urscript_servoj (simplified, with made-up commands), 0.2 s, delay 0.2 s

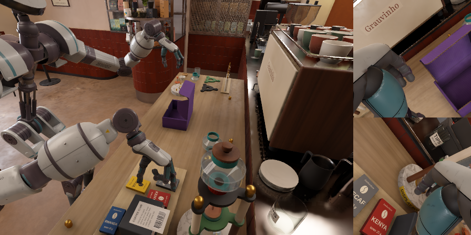R joints 65 52 -41 110 27 -91 37, 738 -380 125, -3 -33 -94, 99 -12 1, 73, tips 21 -6 153, 22 122 154, 9 54 93. L joints 57 48 -3 116 57 -96 10, 684 380 304, 9 -1 -100, -96 27 -9, 68, tips 22 -14 153, 30 -102 154, 6 -102 155. Torso joints 483. Base. Camera 853 -775 693, -9 82 -57, 99 12 1
right: servoj([1.1307, 0.9130, -0.7204, 1.9152, 0.4727, -1.5800, 0.6398])
right: rq_move(98)
right: set_thumb([0.021, -0.006, 0.153])
right: set_index([0.022, 0.122, 0.154])
right: set_middle([0.009, 0.054, 0.093])
left: servoj([0.9998, 0.8335, -0.0499, 2.0219, 0.9872, -1.6676, 0.1683])
left: rq_move(109)
left: set_thumb([0.022, -0.014, 0.153])
left: set_index([0.030, -0.102, 0.154])
left: set_middle([0.006, -0.102, 0.155])
set_torso([0.483])
set_base([0.000, 0.000, 0.0000])

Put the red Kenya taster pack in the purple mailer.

right: servoj([1.0537, 0.9027, -0.7389, 1.8938, 0.4053, -1.5126, 0.6819])
left: rq_move(108)
left: set_middle([0.006, -0.102, 0.154])
set_base([0.000, 0.000, -0.0001])
